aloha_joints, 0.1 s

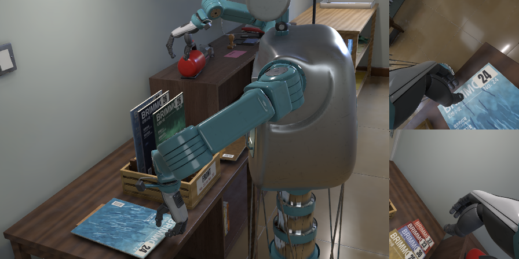R joints 79 89 -52 128 73 -71 41, 441 -378 392, 17 0 -99, 99 0 17, 30, tips 15 24 125, 21 69 126, 4 69 126. L joints 82 52 -115 114 70 -65 -132, 382 250 49, 51 -20 -84, 79 -29 54, 22, tips 15 -28 124, 21 -66 126, 4 -66 125. Torso joints 348. Base. Camera 61 1285 842, 18 -89 -41, -98 -17 -6
[1.437, 0.904, -2.003, 1.990, 1.214, -1.131, -2.309, 0.23, 0.015, -0.028, 0.124, 0.021, -0.066, 0.126, 0.004, -0.066, 0.125, 1.383, 1.554, -0.908, 2.226, 1.277, -1.239, 0.714, 0.31, 0.015, 0.024, 0.125, 0.021, 0.069, 0.126, 0.004, 0.069, 0.126, 0.348, 0.000, 0.000, 0.000]

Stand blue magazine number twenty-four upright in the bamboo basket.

[1.390, 0.872, -2.011, 1.938, 1.174, -1.097, -2.292, 0.27, 0.015, -0.027, 0.124, 0.021, -0.067, 0.126, 0.004, -0.067, 0.126, 1.383, 1.555, -0.908, 2.227, 1.277, -1.239, 0.714, 0.32, 0.015, 0.024, 0.125, 0.021, 0.069, 0.126, 0.004, 0.069, 0.126, 0.348, 0.000, 0.000, 0.000]
